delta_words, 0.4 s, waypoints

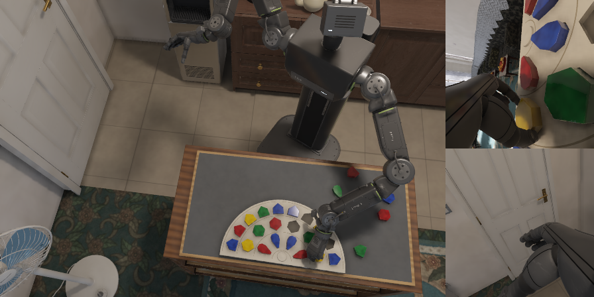R -235 1102 889, -59 53 -61, -69 6 72, 81, tips 13 -10 103, 18 89 104, 3 90 105, -11 90 102, -24 88 86. L 303 1525 212, 32 88 -35, 74 1 68, 28, tips 13 -11 105, 13 -64 105, 6 -38 53, -9 -35 47, -18 -35 43. Base. Camera 1570, -4 91 41, 100 5 0

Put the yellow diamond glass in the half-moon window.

R right 0 L down 2 tipaway 0 close 15t501488499i501511498m500500500r500499499l500500500 B500500500
